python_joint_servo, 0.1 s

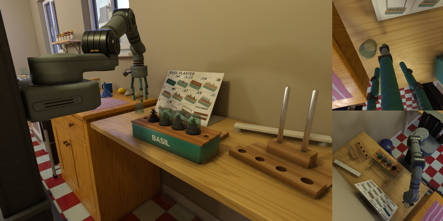R joints -6 -32 57 72 -15 59 -9, 579 306 110, 0 1 -100, 51 -86 -1, 71. Torso joints 883. Base. Camera -111 -639 370, 66 69 -28, 72 -70 -2
arm.servo_j([-0.109, -0.559, 1.002, 1.254, -0.269, 1.035, -0.149])
arm.gripper.move(0.071)
torso.move(0.883)
base.move(0.000, 0.000, 0.000)

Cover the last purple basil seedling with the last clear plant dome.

arm.servo_j([-0.227, -0.448, 1.118, 1.029, -0.306, 1.154, -0.172])
